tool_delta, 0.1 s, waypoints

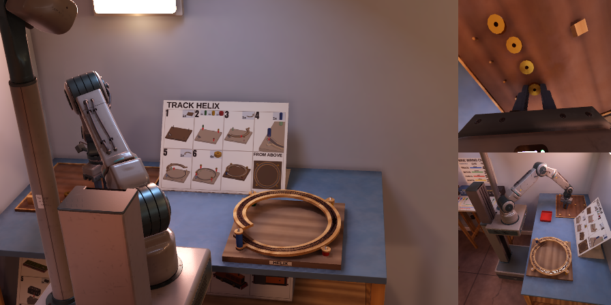R -457 1015 1833, 0 100 0, 54 0 84, 23. Base. Camera 1039, -2 44 90, 100 5 0

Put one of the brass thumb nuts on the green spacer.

R500500470500500502477 B500500500
